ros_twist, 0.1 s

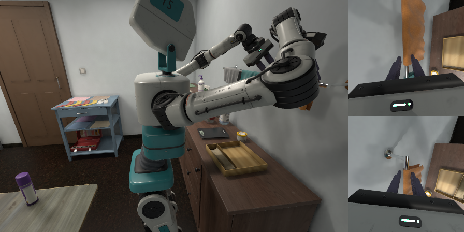R 590 -187 487, 68 11 -73, -74 14 -66, 34. L 597 6 486, 67 -14 -73, -75 -10 -66, 34. Base. Camera -10 -725 588, 14 93 -35, 99 -15 -2

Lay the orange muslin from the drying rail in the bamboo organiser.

right_twist: {linear: {x: 0.002, y: 0.000, z: -0.004}, angular: {x: 0.00, y: 0.00, z: 0.00}}
right_gripper: {position: 0.000}
left_twist: {linear: {x: 0.002, y: -0.003, z: 0.006}, angular: {x: 0.00, y: 0.00, z: 0.00}}
left_gripper: {position: 0.000}
cmd_vel: {linear: {x: 0.000, y: 0.000}, angular: {z: 0.00}}
